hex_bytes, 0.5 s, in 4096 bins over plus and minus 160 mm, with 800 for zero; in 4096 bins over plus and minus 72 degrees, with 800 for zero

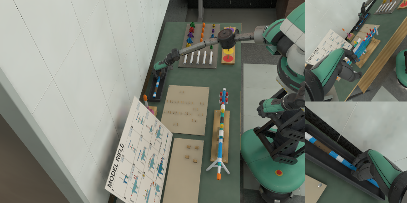R -122 1401 1498, -10 99 0, -98 -10 15, 11, tips 15 32 124, 24 59 125, 6 58 125, -10 41 61, -20 37 57. L 402 1097 851, 1 100 0, 82 -1 -57, 36, tips 15 -21 125, 24 -72 125, 6 -73 125, -10 -40 66, -22 -39 59. Base. Camera 2188, -9 74 67, 99 12 0

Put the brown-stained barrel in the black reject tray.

7FD7F5841800800800FFF800800800800800800800800800800800800800800800800800800800800800A11800800800800800800800800800800800800800800800800800800
